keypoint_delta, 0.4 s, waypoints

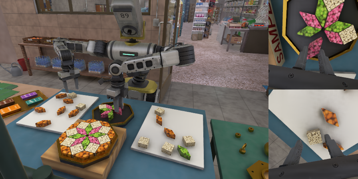R -381 445 904, 1 100 0, -68 0 -73, 55. L -76 444 689, 0 100 0, 51 0 86, 26. Base. Camera 518, 0 44 90, 100 0 0

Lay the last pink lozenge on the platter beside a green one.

R493502502498500500498500500 L495502500496500496500500504 B500500500
